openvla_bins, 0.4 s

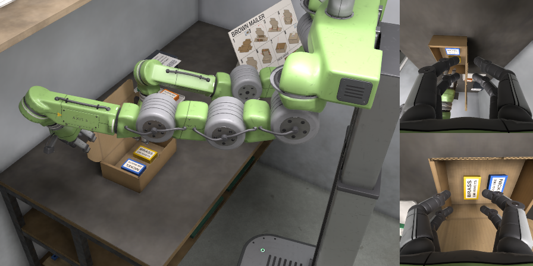R -178 0 1666, -9 74 66, -47 56 -69, 57, tips 19 -36 146, 18 37 146, -18 36 147, -18 -36 146. L -355 26 1461, 22 39 89, -88 -31 35, 26, tips 19 21 146, 18 -21 147, -18 -21 147, -18 21 147. Base. Camera 1202, 0 -75 -66

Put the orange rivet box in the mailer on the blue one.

156 73 188 130 129 138 117 128 128 128 128 128 128 128 128 128 128 128 128 128 128 128 128 128 128 53 128 128 128 128 128 128 128 128 128 128 128 128 128 128 128
